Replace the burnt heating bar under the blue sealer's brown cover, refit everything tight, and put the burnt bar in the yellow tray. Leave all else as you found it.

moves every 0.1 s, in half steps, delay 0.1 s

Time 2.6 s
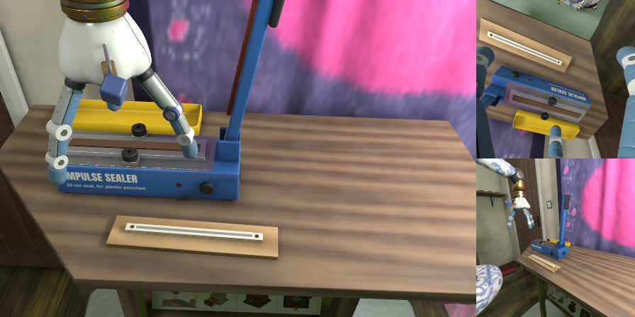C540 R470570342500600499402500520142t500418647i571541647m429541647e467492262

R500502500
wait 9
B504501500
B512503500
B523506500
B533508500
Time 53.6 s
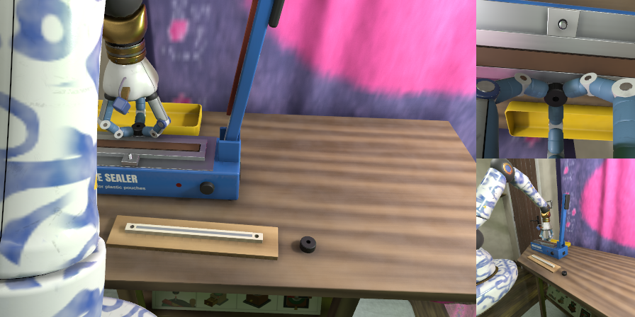C540 R461608395500600500403500526020t500482631i516509631m485509632e474506324

R500502500499378497500
R500502500501380498500t500505497i493495495m508497495
R500502500500380500500
R500502500498380499500i492495495
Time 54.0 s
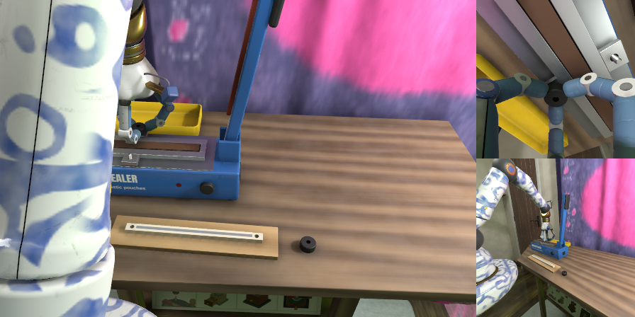C540 R461608395500600500418500443019t500482631i516509631m485509631e479507325

R500502500498380499500
R501502498500378500500
R501502498500382500500m509496495
R500502500500398500500
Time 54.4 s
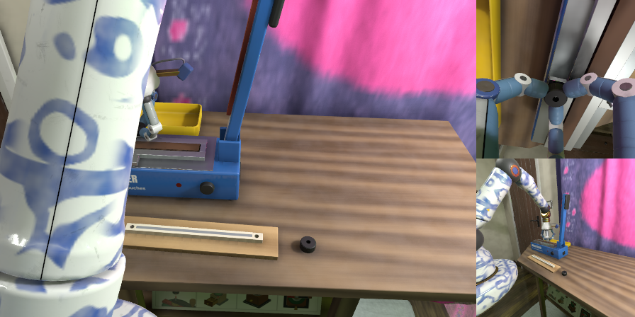C540 R461608394500600500489500401019t500482631i515509631m485509631e485509326

R500502500500420500500
R500502500500454500500e519506500
hold
R500502500500498500500
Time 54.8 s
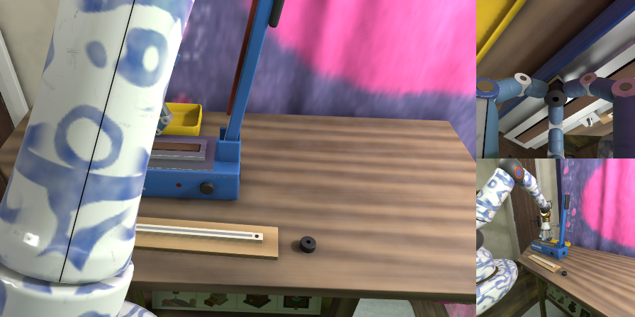C540 R461608395500600500527500404019t500482631i515509631m485509631e489511326

hold
Rt500504498i494496496m507498496
R500502500500502500500t500501499i498499499m502499499
R500502500500504500500t500499500i501500500m499500500e508502498
R501502498500506500500t500499500i501501500m499501500e513504498
R501502498500510500500t500498500i501501500m499501500e510502499
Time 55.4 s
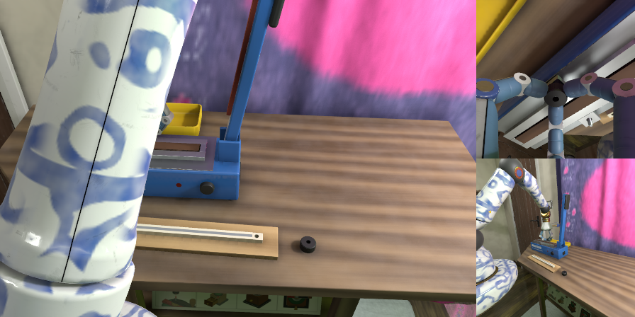C540 R461608395500600500525500403022t500481631i517509632m484509632e490511327

R500502500500532500500t500498500i502501500m498501500
R500504500500558500500t500498500
R500502500502588501500
R500502500502608501500
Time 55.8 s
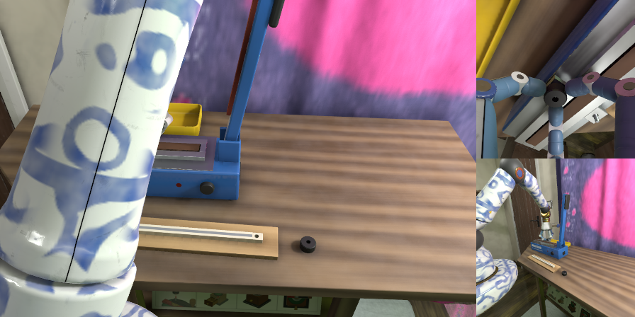C540 R461608394500600500496500400026t500479631i518510632m482511632e488510326

R500500500500618500500t500499500i501501500m499501500
R500502500500620500500t500499501
R500502500502618501500t500499501i501501501m499501501
R500502500502620501500
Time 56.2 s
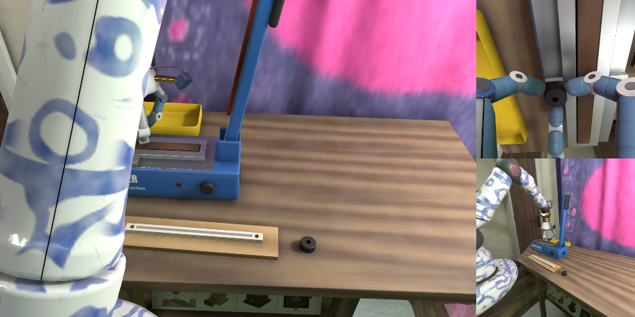C540 R461608394500600500423500436028t500478632i519511632m481511632e481507325

R500500500499620502500
R500502500499618502500
R500502500500618500500
R500502500500618500500
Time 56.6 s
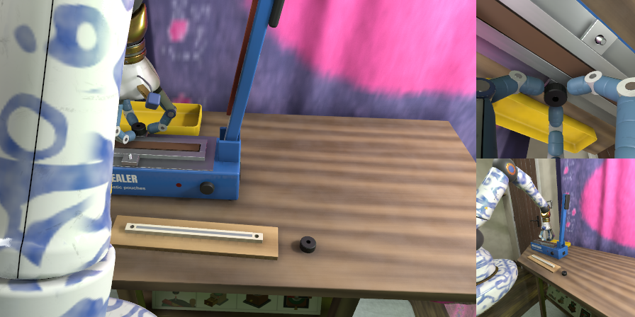C540 R461608394500600500401500517030t500477632i520511633m480512633e476506325

R500502500502620501500
R500502500502622501500
R500500500499620502500
R500500500499618502500
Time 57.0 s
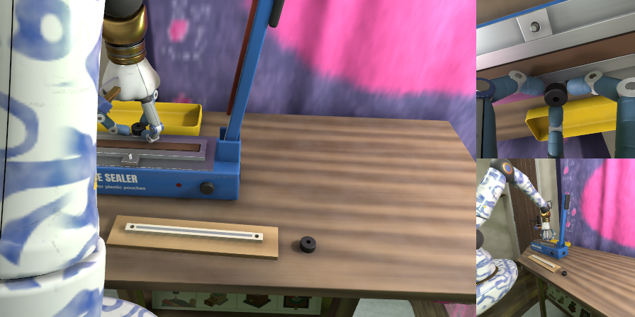C540 R461608394500600500449500586030t500477632i520511633m480512633e470505324

R500502500500618500500
R500502500500620500500
R500502500502620501500
R500502500502620501500
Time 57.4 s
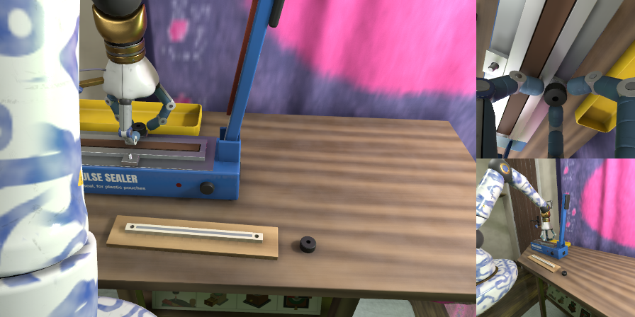C540 R461608395500600500531500595030t500477632i520511633m480512633e466505324

R500502500499618502500
R500504500499618502500
R501504498500620500500
R501502498500620500500
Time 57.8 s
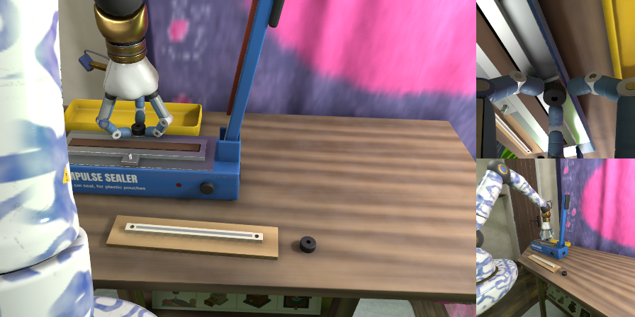C540 R461608395500600500592500538030t500477632i520511633m480512633e461505324

R500502500502618501500
R500502500502620501500
R498502499499620502500
R500502500499618502500
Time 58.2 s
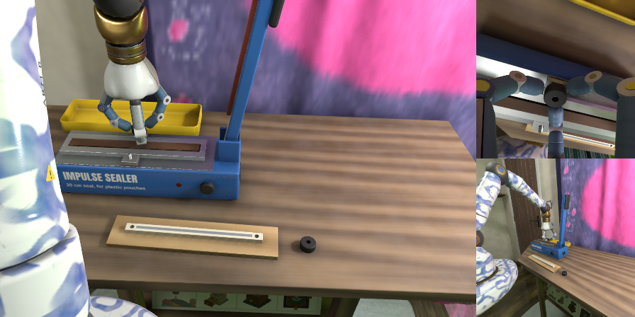C540 R461608394500600500589500455030t500477632i520511633m480512633e456506324

R500502500500620500500
R500502500500618500500t500503500i498498500m502498500
R500502500500600500500t500501500i498499499m501499499
R500502500500578500500t500504498i495497497m505497497
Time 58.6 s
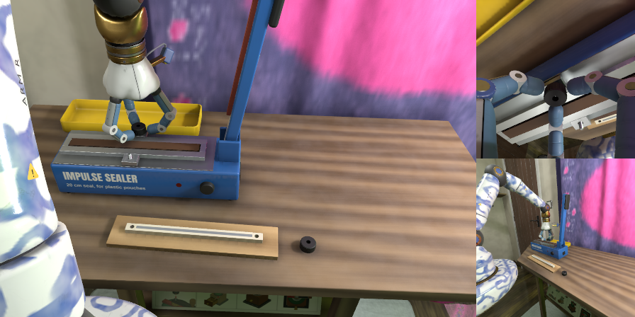C540 R461608395500600500526500404027t500479632i519511633m481511633e451507324

R500502500500546500500t500503500i497498500m503498500
Rt500502499i497499499m503498499
R500502500500476500500t500503498i494497497m505497497
R500504500500442500500t500504497i493496495m507496495
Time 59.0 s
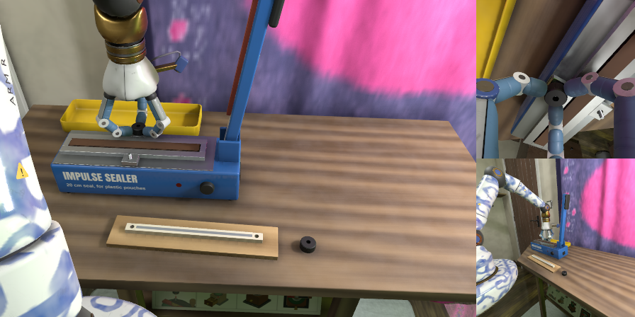C540 R461608395500600500500500400022t500481632i517509632m484510632e450507324

R500502500500410500500t500503498i494497496m506497496
R500500500500390500500m505498497
R500500500501382498500i494496497m506497497
R500502500501378498500t500504498i493495496m507497496
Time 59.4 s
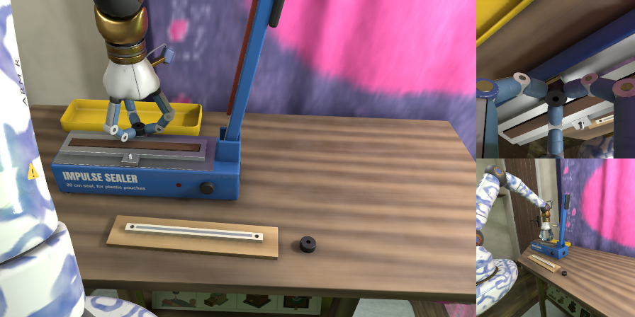C540 R461608394500600500561500421021t500481631i515510631m484509631e454506324

R500502500501378498500m508497496
R500502500500378500500i493495495
R500500500500378500500
R500500500498378499500
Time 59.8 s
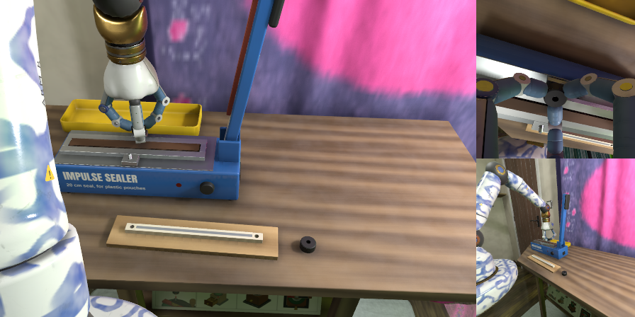C540 R462608394500600500600500496020t500481631i515509631m484508631e460505324

R500502500501378498500
R500502500501380498500m508497495
R500500500500380500500
R500502500498380499500
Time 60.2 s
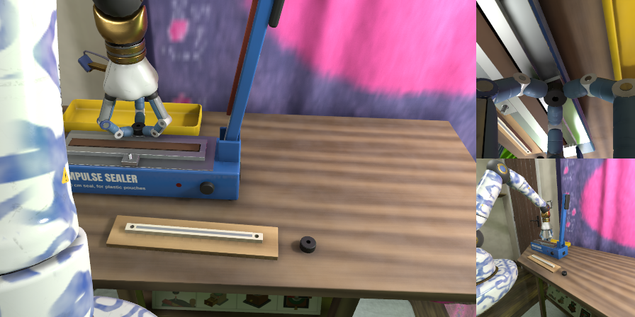C540 R461608395500600500568500574020t500481631i515509631m484508631e464505324

R500502500500380500500
R500502500501380498500
R500502500501380498500
R500500500499378497500
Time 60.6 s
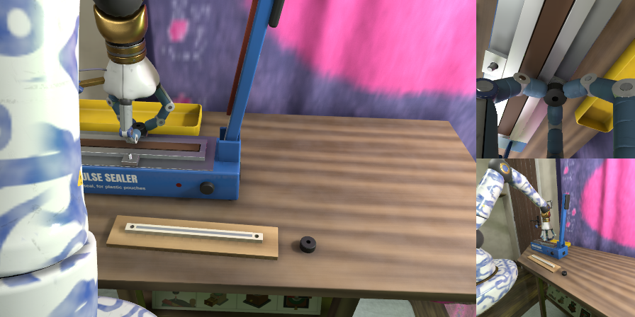C540 R461608395500600500489500599020t500481631i515509631m484508631e469505324

R501502498498378499500
R501502498498378499500
R501502498500380500500
R500502500500378500500
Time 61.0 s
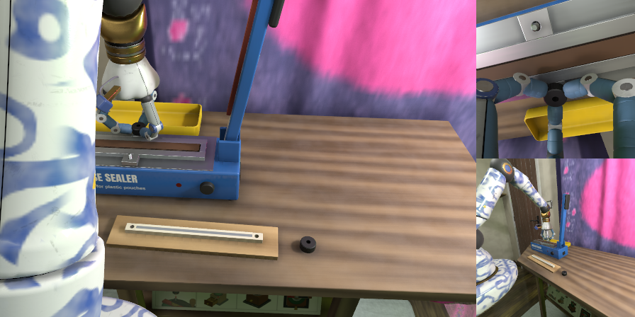C540 R461608395500600500417500556020t500481631i515509631m484508631e474506324

R500502500500378500500
R500502500499378497500i494494496m508498496
R500502500501380498500
R500502500500378500500
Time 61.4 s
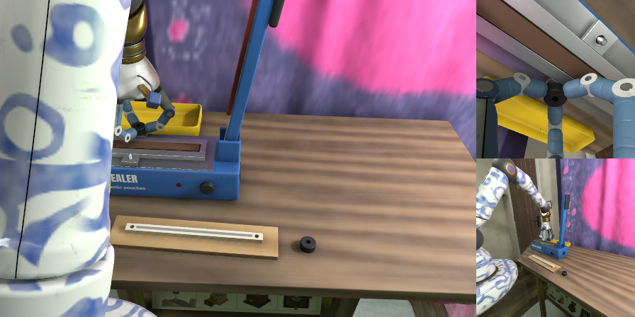C540 R461608394500600500404500472020t500481631i516509631m485509631e479507325

R503502499500380500500
R500502500498380499500
R500502500498380499500
R500500500500382500500
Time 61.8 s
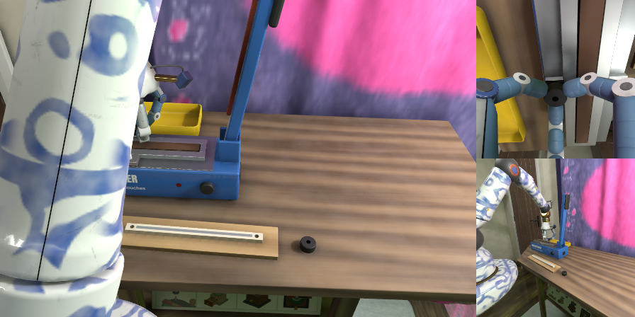C540 R461608394500600500459500409020t500481631i516508631m485509631e485509326

R501498498500398500500
R501498498500422500500i492496495m506496496e529510499
R502500501500454500500
hold
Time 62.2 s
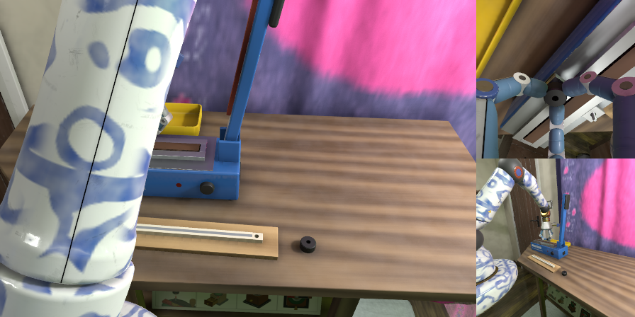C540 R461607394500600500519500402020t500481631i517507631m486510631e490511326

Rt500503498i493498496m505497497
R500502500500500500500t500502499i495499497m503497498
hold
R498500499500502500500
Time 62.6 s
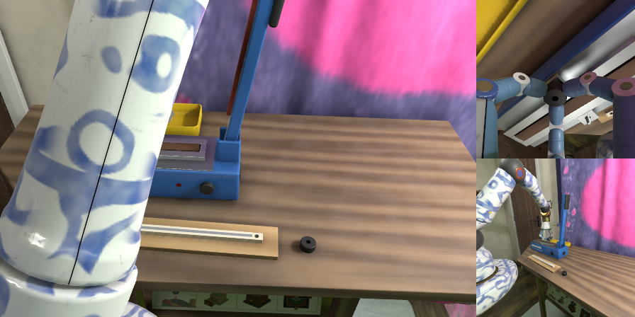C540 R461607394500600500527500404021t500481631i516508631m485509631e491511326

R495486492500508500500
R487474478500522500500
R471482447500552500500
R454498418500582500500
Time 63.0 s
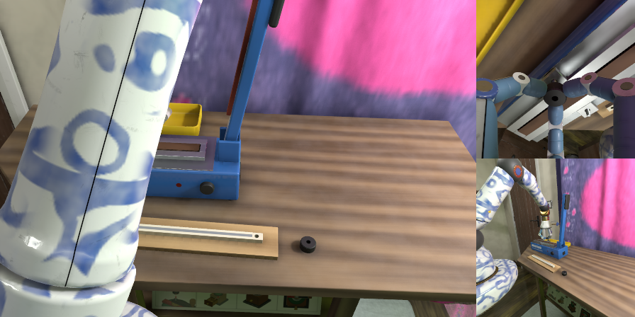C540 R460603391500600500516500401021t500481631i516508631m485509631e487507321

R445510401500600500500t500504498i494497496m505497497
R445516399499604502500i493497496
R449530403499600502500t500505498i492496496m507496496
R451548412499592502500
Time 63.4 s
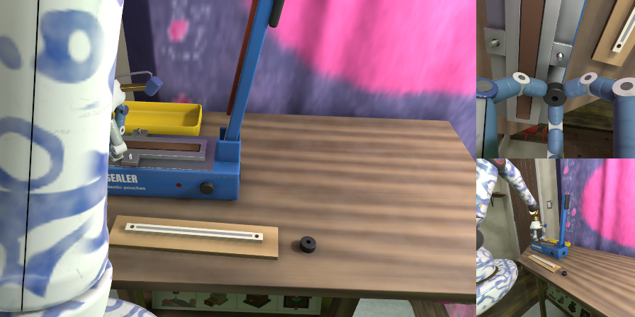C540 R449605372500600500449501414020t500481631i516508631m485509631e475498308

R462574432499572502500
R474592454499550502500t500505497
R486586473499528502500
R491564488500512500500
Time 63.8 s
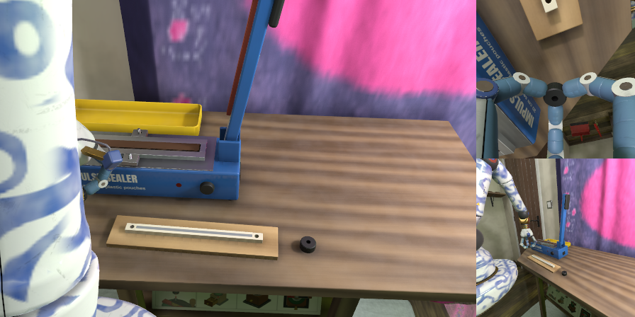C540 R442621359500600500416500446020t500481631i516508631m485509631e471499313

R498544496500504500500
R500532500
R500516500t500502499i495498497m503498498
hold
